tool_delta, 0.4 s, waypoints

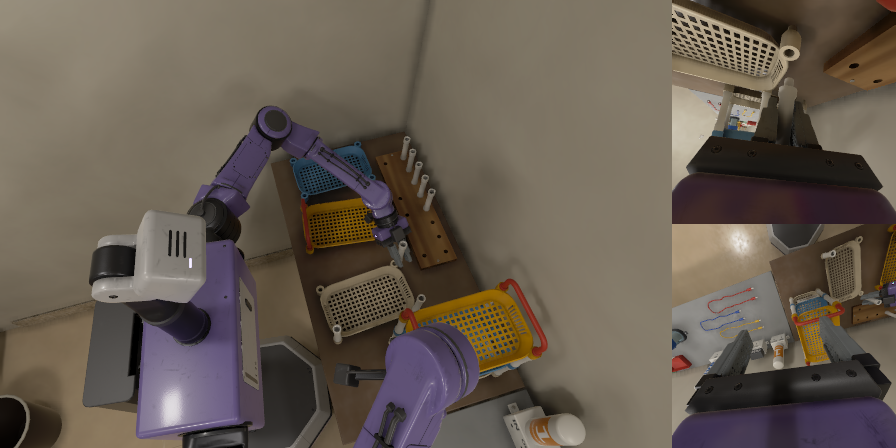R 88 653 72, 0 100 0, -15 0 99, 94. L 171 1105 476, 38 70 -61, 85 0 52, 21. Base. Camera 2051, -2 88 47, 100 2 0

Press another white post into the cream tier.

R500500500 L523341472541500539479 B500500500
